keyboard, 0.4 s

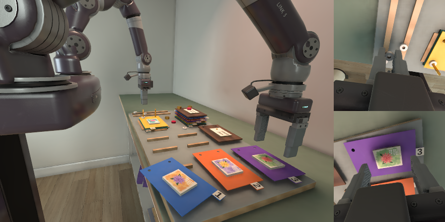R 276 176 360, 1 100 0, 28 0 -96, 75. L -118 175 824, 0 100 0, 33 0 -94, 16. Base. Camera 261, 1 26 97, 100 -3 0

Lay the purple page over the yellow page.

L> d38 r26 s52 x2
